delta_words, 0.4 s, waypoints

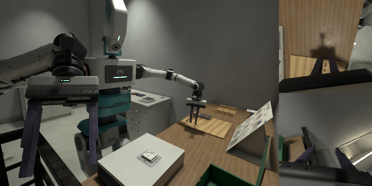R -125 177 205, 19 76 -62, -96 0 -29, 88. L 413 416 947, -1 100 -1, -90 0 43, 22. Base. Camera 1296, 1 23 97, 100 -4 0

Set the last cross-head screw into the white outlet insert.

R right 0 tipaway 0 L right 38 down 20 away 55 ccw 3 B500500500
